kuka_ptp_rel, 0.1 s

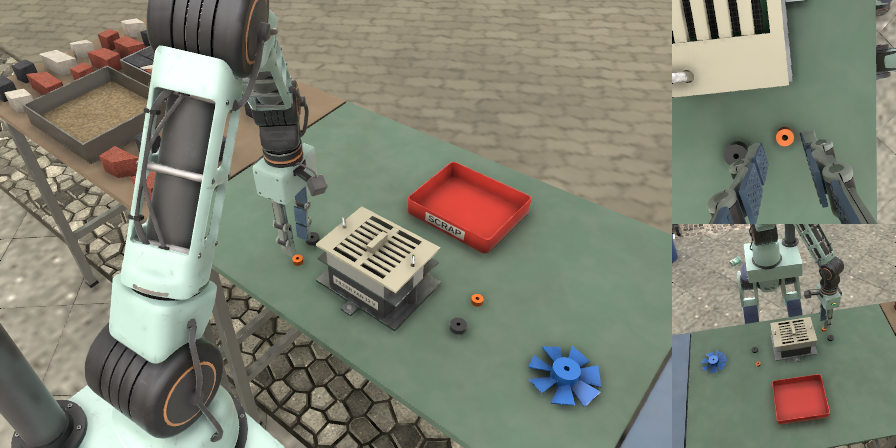R joints -7 27 25 116 -16 41 -58, 411 200 67, 0 0 -100, -99 -17 0, 36. Torso joints 326. Base. Camera -88 -404 812, 52 52 -68, 67 -74 -6

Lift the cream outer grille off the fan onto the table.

PTP_REL {A1 0.21, A2 -2.48, A3 -1.33, A4 -1.03, A5 2.70, A6 3.03, A7 5.88}
